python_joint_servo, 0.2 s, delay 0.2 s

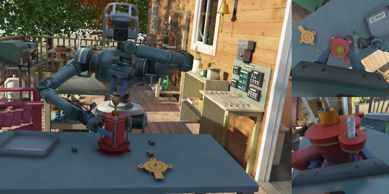R joints 64 23 -86 82 -41 24 -78, 502 109 100, 11 96 -27, 99 -11 1, 94. L joints 109 36 -89 97 -83 85 34, 505 111 286, 27 -14 -95, -47 -88 0, 58. Torso joints 384. Base. Camera 1737 418 587, -96 -14 -24, -16 98 7
right.servo_j([1.121, 0.409, -1.498, 1.431, -0.713, 0.421, -1.353])
right.gripper.move(0.094)
left.servo_j([1.910, 0.627, -1.556, 1.697, -1.445, 1.491, 0.600])
left.gripper.move(0.058)
torso.move(0.384)
base.move(0.000, 0.000, 0.000)

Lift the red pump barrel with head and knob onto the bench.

right.servo_j([1.130, 0.410, -1.502, 1.433, -0.710, 0.421, -1.340])
right.gripper.move(0.084)
left.servo_j([1.825, 0.650, -1.596, 1.770, -1.535, 1.400, 0.648])
